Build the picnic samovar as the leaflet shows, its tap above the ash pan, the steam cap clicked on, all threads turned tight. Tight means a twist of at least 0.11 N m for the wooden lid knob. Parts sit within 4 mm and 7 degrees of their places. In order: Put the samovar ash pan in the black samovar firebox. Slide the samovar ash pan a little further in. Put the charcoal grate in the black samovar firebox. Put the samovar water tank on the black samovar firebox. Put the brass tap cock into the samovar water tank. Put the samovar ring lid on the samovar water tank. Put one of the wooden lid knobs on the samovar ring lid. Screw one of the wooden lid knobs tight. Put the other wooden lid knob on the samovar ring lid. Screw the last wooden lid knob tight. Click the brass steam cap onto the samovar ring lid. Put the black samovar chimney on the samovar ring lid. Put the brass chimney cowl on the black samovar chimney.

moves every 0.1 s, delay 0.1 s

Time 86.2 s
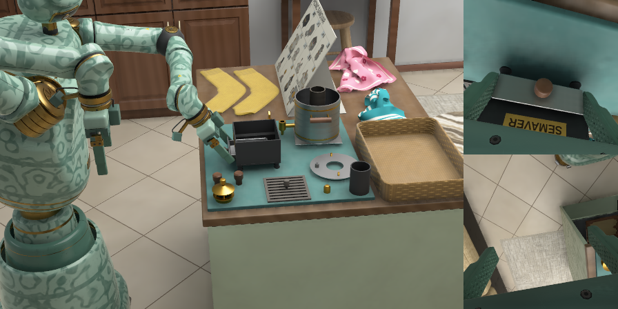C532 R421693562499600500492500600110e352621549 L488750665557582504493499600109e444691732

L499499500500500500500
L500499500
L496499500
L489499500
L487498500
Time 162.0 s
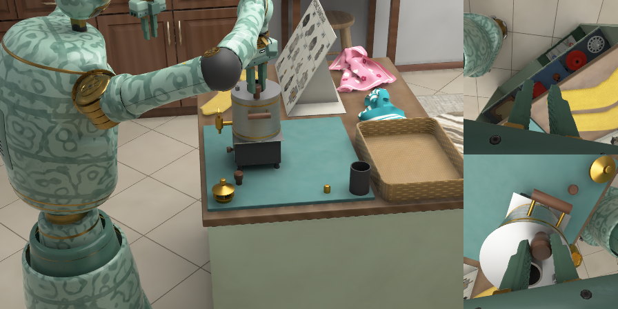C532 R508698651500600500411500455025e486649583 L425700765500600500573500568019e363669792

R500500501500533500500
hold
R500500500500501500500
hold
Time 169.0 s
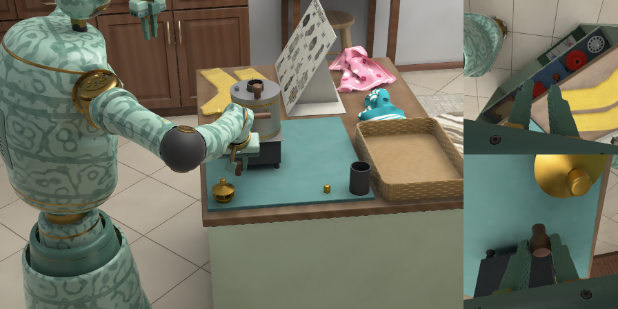C532 R493737634502588547400500504025e464676542 L425700765500600500573500568019e363669792

R498440500500518501500
R498440503500522501500
R498440507500526501500e507476508 Le500500501
R499442516500531500500e516462519
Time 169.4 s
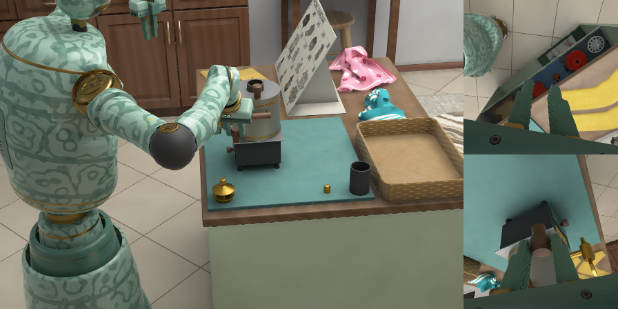C532 R492710635517588543407500537025e463670542 L425700765500600500573500568019e363669792

R502445525500536500500
R506453535500538501500
R509462544501539501500
R512473549501539500500
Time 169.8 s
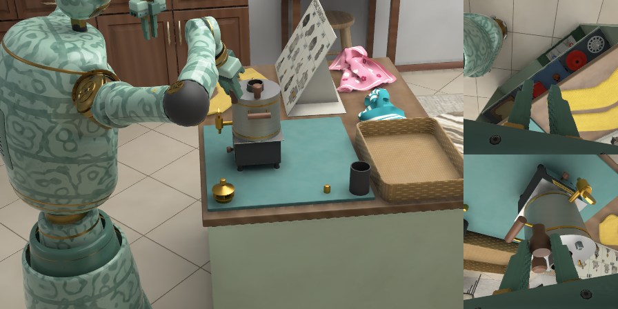C532 R494691647535589529436500577025e473644563 L425700765500600500573500568019e363669792

R515483551501537500500
R518492550501534500500
R519498546501531499500
R516501534501527499500e498489560
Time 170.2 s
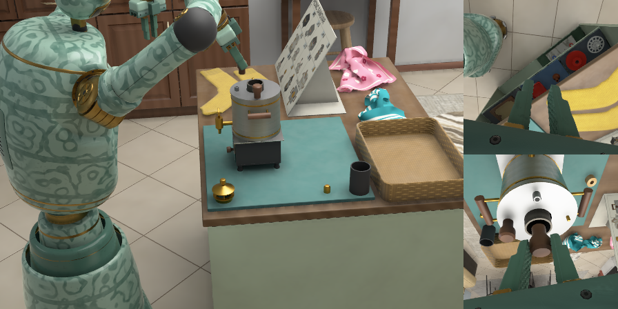C532 R503685671546589503492501600025e473625598 L425700766500600501573500568019e363669792

R511503523501522500500e500499543
R507506512501514500500
R503508504500507500500
R501506500500503500500
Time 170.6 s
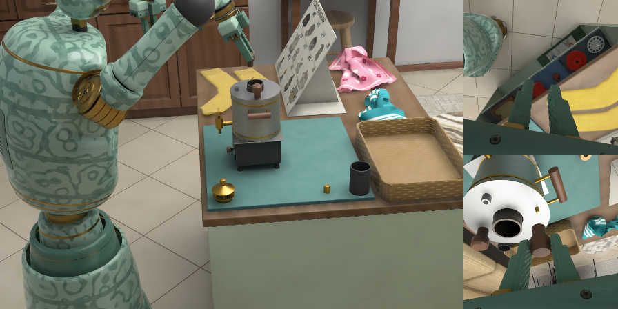C532 R506687678546588493515500599025e473625612 L425700766500600500573500568019e363670792

R500504500
hold
hold
hold
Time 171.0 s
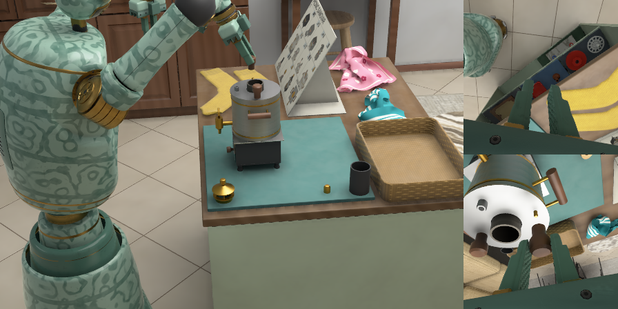C532 R506688678546588492517500599025e473625612 L425700765500600500573500568019e363670792

hold
hold
R500500499
hold
hold
R499499499
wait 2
R500502499
R501504499
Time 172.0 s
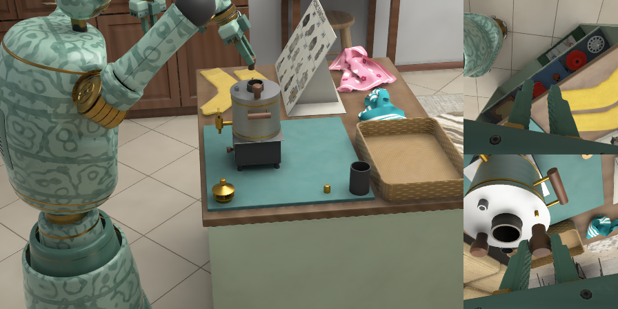C532 R506689678546588492517500599025e473625612 L425700765500600500573500568019e363670792

R502504498
R502504498
R500504499
R500505500
